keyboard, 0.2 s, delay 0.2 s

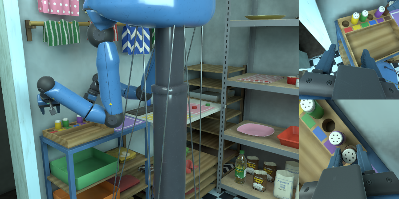R -407 502 1700, -40 91 -12, -29 0 96, 35. L -494 387 1351, -21 71 68, 95 0 30, 60. Base. Camera 1323, 0 24 97, 100 1 0

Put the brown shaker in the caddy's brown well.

R> d1 f7 x34
